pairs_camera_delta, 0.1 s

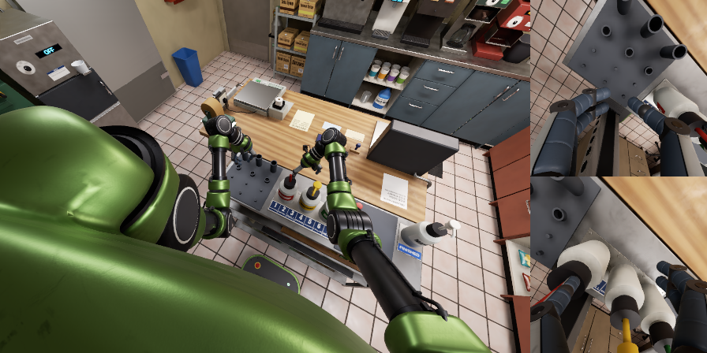R 198 -14 873, -1 50 86, 95 -26 17, 107, tips 0 -64 145, 12 60 146, -12 60 147. L -99 -76 842, 0 51 86, 99 -11 6, 24, tips 0 22 145, 12 -19 147, -12 -21 147. Base. Camera 933, 0 -51 -86

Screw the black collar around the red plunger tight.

R: position x=+6 y=+18 z=-5 rotation rx=+0.0 ry=+0.7 rz=-0.6 grip=-17 thumb thumb_x=+0 thumb_y=+8 thumb_z=+2 index index_x=+0 index_y=+0 index_z=+0 middle middle_x=+0 middle_y=+0 middle_z=+0 | L: position x=+0 y=+0 z=+0 grip=+1 index index_x=+0 index_y=+0 index_z=+0 middle middle_x=+0 middle_y=+0 middle_z=+0 | base forward=+0 left=+0 turn_left=+0.0
